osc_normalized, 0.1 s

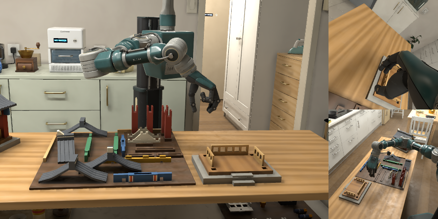R 546 -220 173, 0 0 -100, 52 86 -1, 36, tips 14 21 125, 24 72 126, 7 72 125, -10 40 66, -22 39 59. Base. Camera 1432 -1057 480, -77 59 -25, 60 80 3

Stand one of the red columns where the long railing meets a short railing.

[0.000, 0.000, 0.000, 0.000, 0.000, 0.000, 0.26, 0.000, 0.000, 0.000, 0.000, 0.000, 0.000, 0.000, 0.000, 0.000, 0.000, 0.000, 0.000, 0.000, 0.000, 0.000, -0.098, -0.091, -0.048]
